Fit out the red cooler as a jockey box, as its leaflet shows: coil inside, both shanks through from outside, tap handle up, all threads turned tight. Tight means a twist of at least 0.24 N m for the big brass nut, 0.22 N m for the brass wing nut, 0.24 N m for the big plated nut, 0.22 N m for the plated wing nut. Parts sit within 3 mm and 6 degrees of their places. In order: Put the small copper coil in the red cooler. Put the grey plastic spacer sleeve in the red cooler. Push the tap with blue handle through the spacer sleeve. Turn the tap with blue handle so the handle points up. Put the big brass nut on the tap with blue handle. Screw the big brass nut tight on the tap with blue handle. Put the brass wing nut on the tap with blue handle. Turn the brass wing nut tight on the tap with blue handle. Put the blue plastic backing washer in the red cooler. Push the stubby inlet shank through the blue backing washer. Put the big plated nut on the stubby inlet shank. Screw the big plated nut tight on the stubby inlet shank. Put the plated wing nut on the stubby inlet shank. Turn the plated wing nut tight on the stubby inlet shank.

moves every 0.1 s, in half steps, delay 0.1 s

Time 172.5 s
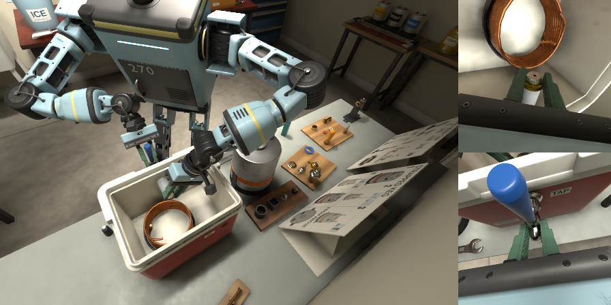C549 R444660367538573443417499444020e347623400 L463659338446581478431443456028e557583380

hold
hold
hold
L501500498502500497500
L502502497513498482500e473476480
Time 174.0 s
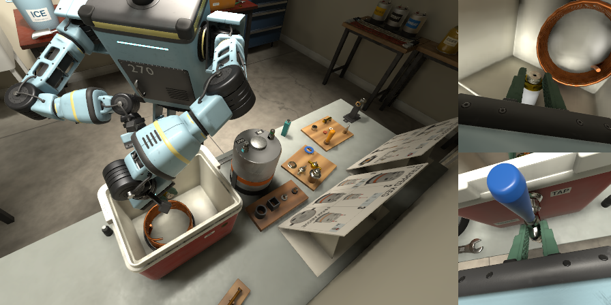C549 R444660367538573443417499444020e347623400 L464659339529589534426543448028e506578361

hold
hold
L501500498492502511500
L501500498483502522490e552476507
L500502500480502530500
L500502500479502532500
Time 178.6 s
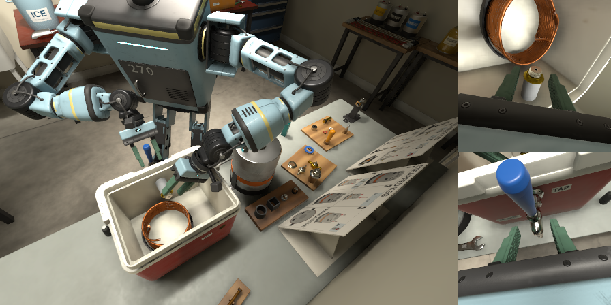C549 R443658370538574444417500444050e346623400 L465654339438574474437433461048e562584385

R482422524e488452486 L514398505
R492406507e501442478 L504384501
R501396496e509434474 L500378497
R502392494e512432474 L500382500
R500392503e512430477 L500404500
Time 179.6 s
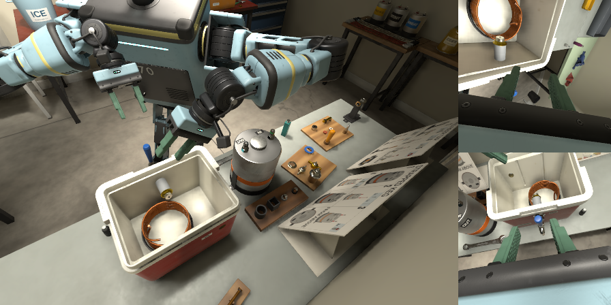C549 R439611375538574444417500444050e347594392 L468612340438574474436433461048e568571395

hold
hold
hold
hold
R500502497
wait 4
B499503503
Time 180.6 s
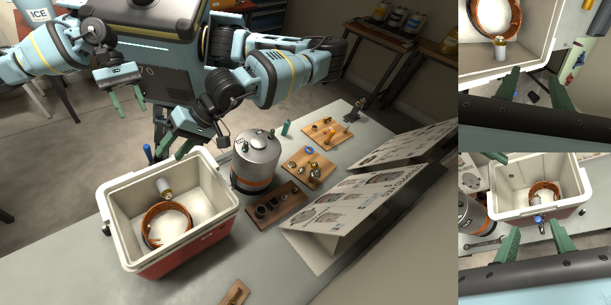C549 R439611375538574444417500444050e347593392 L468612340438574474437433461048e568571395

B497506507
B496510511
B495513514
B493516518
B491519521
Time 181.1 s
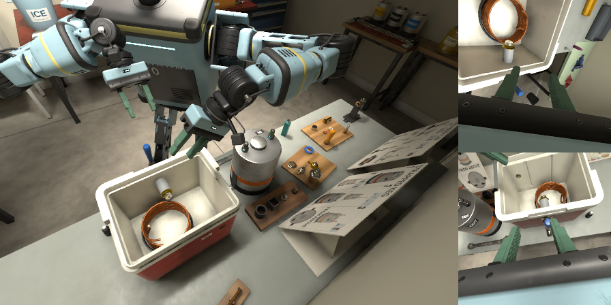C549 R447611376540574445419500441050e353593390 L478612342439574471438433459048e574571399

L502500501 B490521524
B489524527
B488527530
B487529533
B486531536
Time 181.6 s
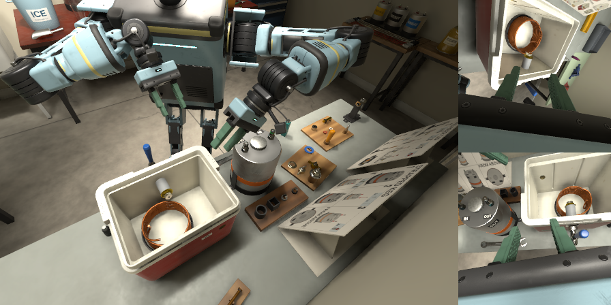C549 R470611380545574450425500434050e374593385 L504612350442574465442433453048e593571415

B485533538
B485534539
B484535540
B483537542
B482538543
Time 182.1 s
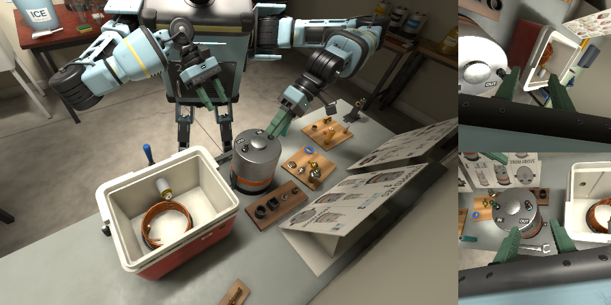C549 R502611390552574457436500423050e405593381 L540612365448574457450433445048e618571442

B482539544
B482539544
B483538543
B483538543
B482538543
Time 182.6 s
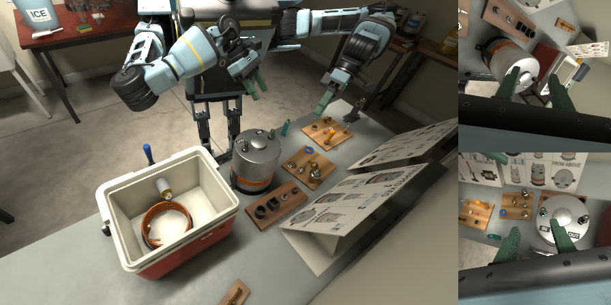C549 R536611408558574466449500414050e442593382 L578612389456574449460433437048e642571478

B482537542
B483536541
B485535540
B485533538
B486531536
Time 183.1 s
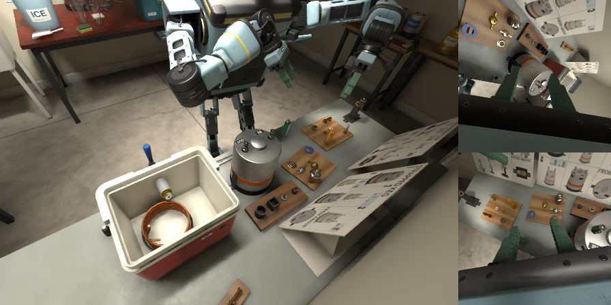C549 R566611429563574475463500407050e477593389 L609612417464574443470433432048e659571515

B487529533
B488527531
B489525528
B490522525
B491519521
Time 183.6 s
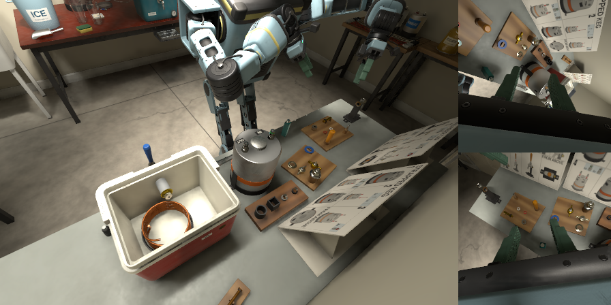C549 R584611446565574482474500404050e503593398 L629612439471574439478433429048e668571546

B493516518
B495514515
B496510512
B497507508
hold
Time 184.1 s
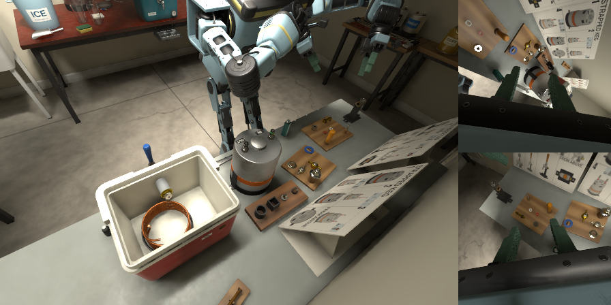C549 R594611458566574487480500402050e516593404 L639612454475574438483433428048e671571562

hold
hold
hold
hold
hold
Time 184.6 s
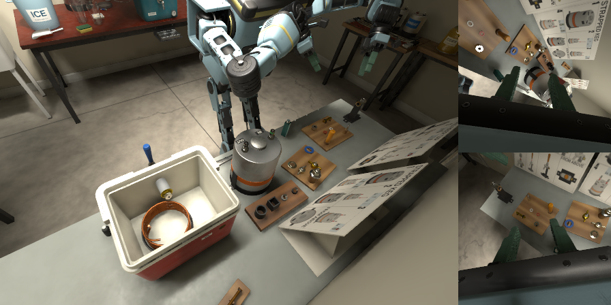C549 R594611458566574487481500402050e517593405 L639612454475574438483433428048e672571564

R502512487508512503484 L497500498506490509500
R504528468518526506500 L492502494512478521500
R508544449528542509500 L484504491516464535500
R512554437536554512500 L481504488522454544500
R512558434539558514500 L481502488524450548500
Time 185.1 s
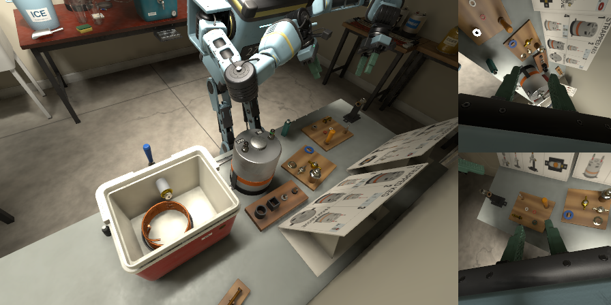C549 R596618450559579484458513410034e516598405 L637613453473575440511440421048e672570561

R512560434539558514500 L481502488525448546500e497480478
R512560434536558512500 L480502487525448546500e495476476
R510560433533560512500 L480502487525448546500
R510560433532562514500 L481504488525450546500
R512556434529564514500e506522509 L481502488526450545500
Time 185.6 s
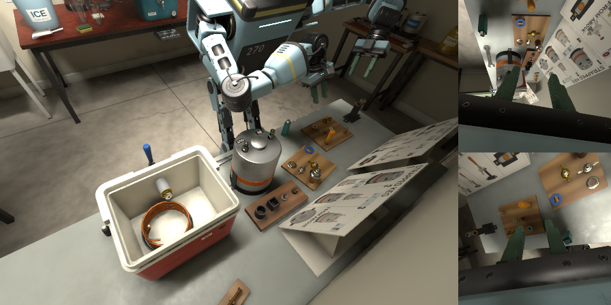C549 R599634432539591487416530455034e513610406 L632613450468576444567477430048e671566555

R511558436526564515500e513518510 L481504488528448546500
R511558436522566514500e518518513 L478502489529448544500
R512558434519566514500e524518515 L480504490529450544500
R513554435518566516500e530510517 L481500488529450544500
R511558436517568518500 L481504488532448544500
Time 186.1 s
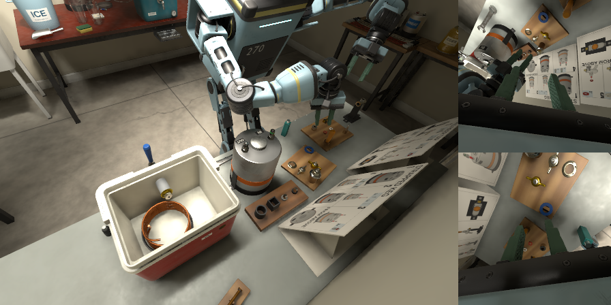C549 R602650414518598491404520519034e517615410 L626614447461576447592526470048e670562549

R512556437515566516500 L480500487532450541500e490474477
R510570443514560515500 L481502488532450541500e492486477
R510580450512552514500 L481502488533448542500e497498480
R507578470506532509500 L481504488534448541500
R506558489 L481502488534450541500e494494475
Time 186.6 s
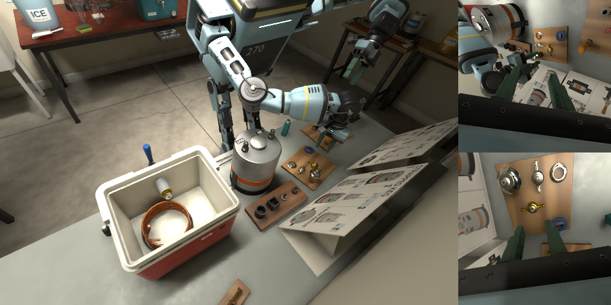C549 R604670399500600501428499569034e529617416 L621615443456575451575561526048e668559543

R501532498 L478502489536450539500e497500478
R500510500 L478502489537450540500e497502478
R502500501 L481502488537450538500e499504482
L481504488538450539500e497502480
L480500487538450539500e497504478
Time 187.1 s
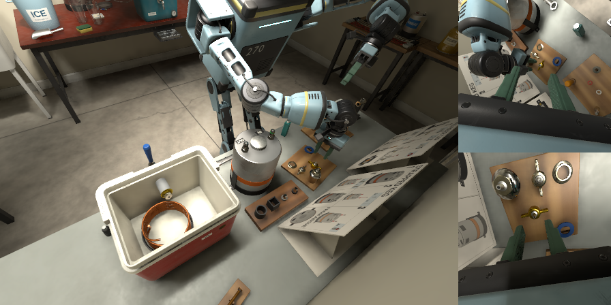C549 R604676399500600500429500570034e530620419 L616615440451574455527562574048e667558537

L480502487540450537500e502514481
L481502488541450536500e498510479
L481504488541450536500e497506480
L480502487541450536500e496502482
L481500488541452536500e497508480
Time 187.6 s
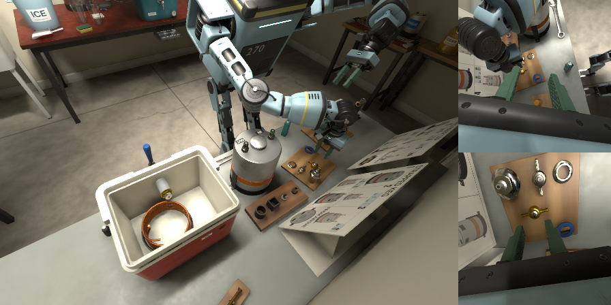C549 R604676399500600500428500570034e530620419 L610616437445573459470529591048e666560531

L484502491533462530500e501512488
L488502493522472521500
L494500495512484511500
hold
hold
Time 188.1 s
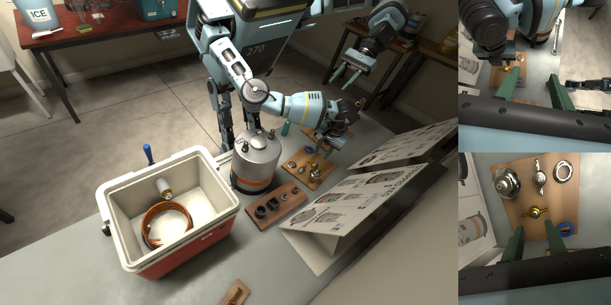C549 R604675399500600500428500570034e530620419 L607616435441571460444500583048e666561528

hold
R502524501501500498490
R503546502
R503550502
R503538500
R500534500
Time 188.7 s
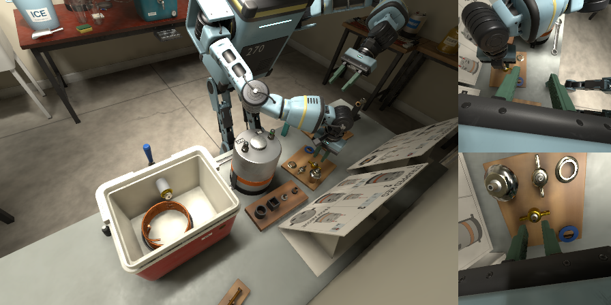C549 R605683399500600500428500570024e531623421 L607616435441571460444500583048e666561528

R500530500
R500520500
hold
hold
R500500500502500501476
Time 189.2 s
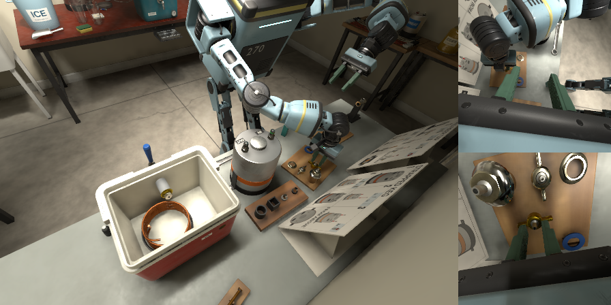C549 R605689399500600500428500570024e532625423 L607616435441571460444500583048e666561528

hold
R500498500500500500500
hold
R500500500
hold
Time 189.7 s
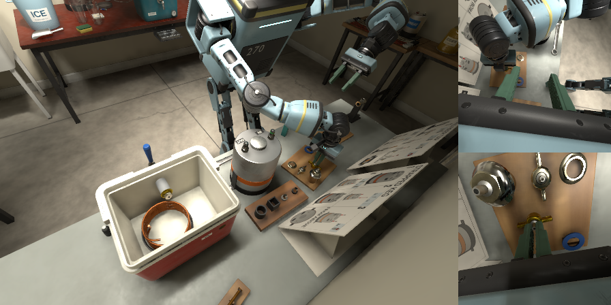C549 R604689399500600501428500570006e532625423 L607616435441571460444500583048e666561528

hold
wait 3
R499498502
hold
hold
hold
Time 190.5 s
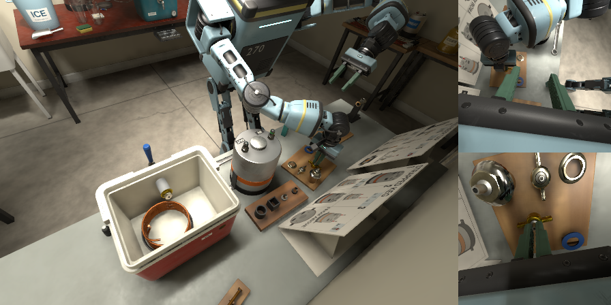C549 R605689399500600500428500570006e532625423 L607616435441571460444500583048e666561528

R500486500
R500472500500498500500
R497456500500490500500
R493448502500476497500e481480476
R488452503501454496500
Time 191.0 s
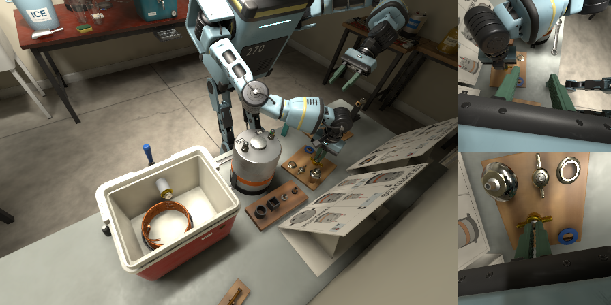C549 R604682399500600500425500566006e531623421 L607616435441571460444500583048e666561528

R484464505501434496500
R481472508501426496500
R481468506500424493500
R481470506500426493500
R481470506499426494500e470484477
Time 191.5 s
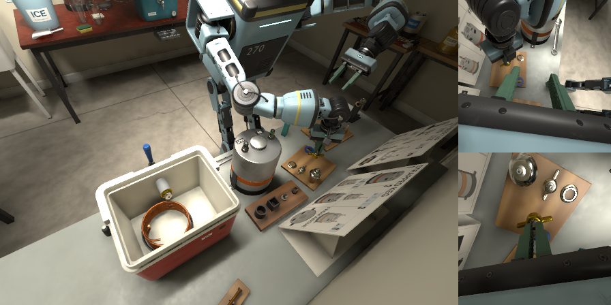C549 R600672401506600502401505509006e522620414 L607616435441571460444500583048e665561528

R481470508499426494500e471480478
R481470508498426493500
R482470507496424492500
R480472507496424492500
R480472507496426492500
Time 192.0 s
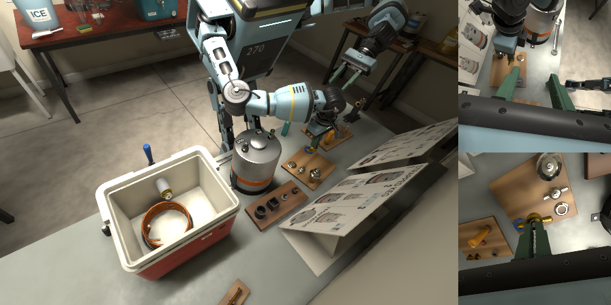C549 R595664403510599505419511442006e514616409 L607616435441571460444500583048e665561528

R482470507496426492500
R482470507494424491500
R481470508494424491500e474480485
R480470507493426490500e474478485
R481470506493426490500
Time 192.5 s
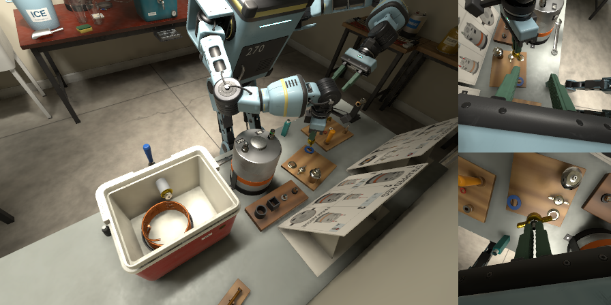C549 R589656405514599508477511403006e507613405 L607616435441571460444500583048e666561528

R481470506491426488500
R481472508491426488500
R481470508491426488500
R481468508490426487500
R481470506488426486500
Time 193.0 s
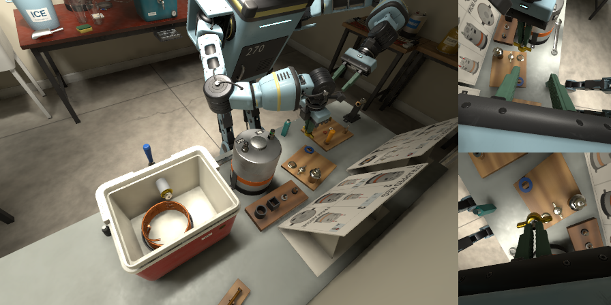C549 R584648407519598511546502411006e500609402 L607616435441571460444500583048e666561528

R482470507488426486500
R481470506488428486500e475482494
R481470508488428486500 L498500499
R481470508486428485500 L481500488
R480470507486426485500 L460502473
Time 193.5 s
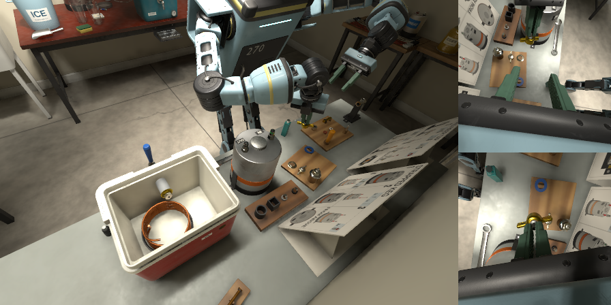C549 R579640409523596514591484461006e493605401 L607616435441571460444500583048e665561528

R479470504484426485500 L438500456
R481470506485428484500 L419500445
R481470508485428484500 L410498440
R481472508485430484500 L414498441e443484422
R485476506488442486500 L430500453e448484439
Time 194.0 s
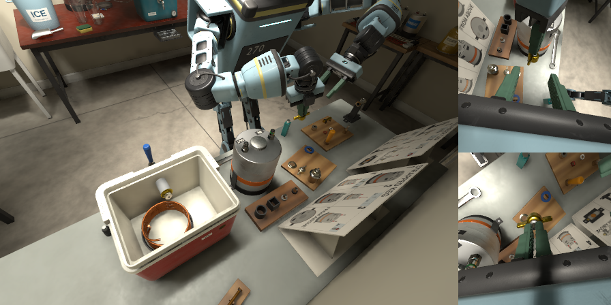C549 R574631411527595517591469529006e487603400 L587616422441571461444500583048e657558511

R489484504492460491500e487490498 L451500466
R495492504496478495500 L476498482
R499496502
hold
hold
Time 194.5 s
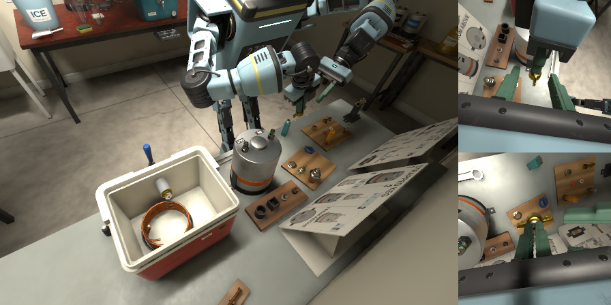C549 R572628412528594520578465553006e484602400 L578616416441571460444500583048e648556501

hold
hold
L494514501
L489530502
L483544500498502499500
L478548496
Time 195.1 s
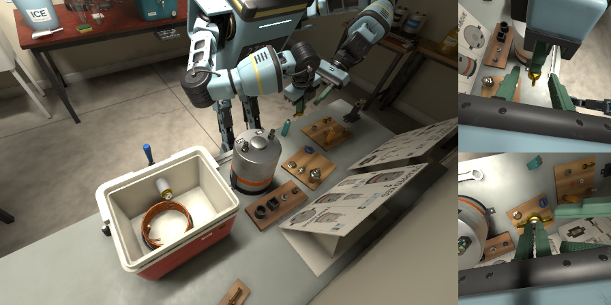C549 R572628412528594519578466552006e484602400 L577620416441571460444500583048e648557500

L477544490
L478532486
L481522488
L487514490
L492508497
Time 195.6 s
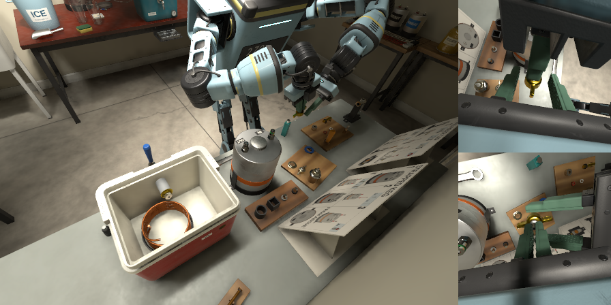C549 R572628412528594519578466552006e484602400 L571629413441571460445501583048e644562494

hold
hold
L502500501501500498460
L500500500501500498460
L500500500500500500460
